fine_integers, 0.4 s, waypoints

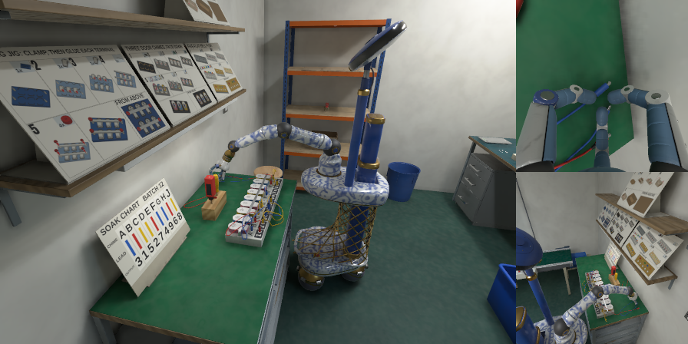R 764 219 29, 47 20 -86, 74 -63 25, 20, tips 0 -18 132, 15 9 133, -15 9 132. Base. Camera 78 1663 837, 24 -87 -43, -96 -27 0
76442,21947,2891,26850,13433,8197,1972,0,-1803,13231,1518,909,13278,-1535,913,13228,0,0,0

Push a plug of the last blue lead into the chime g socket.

76581,22193,491,26836,13345,8259,1899,0,-1845,13207,1536,930,13293,-1551,914,13272,-13,0,-1
